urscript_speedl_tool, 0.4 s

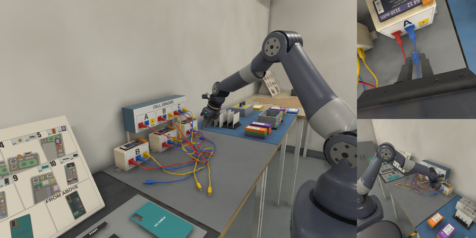R 127 337 1004, -32 90 28, 66 0 75, 21. Base. Camera 410, -1 28 96, 100 4 0

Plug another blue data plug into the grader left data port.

speedl(in_tool([-0.015, -0.013, 0.034, 0.00, 0.00, 0.00]), a=5)
rq_move(207)
set_base([0.000, 0.000, 0.000])
